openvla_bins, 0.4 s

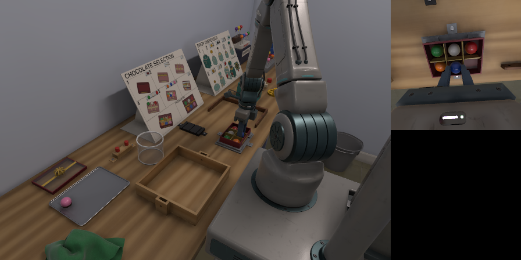R 192 7 1048, -5 82 57, 51 -47 73, 25. Base. Camera 636, 6 -82 -56

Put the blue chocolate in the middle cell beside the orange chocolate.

128 128 128 128 127 127 93 128 128 128
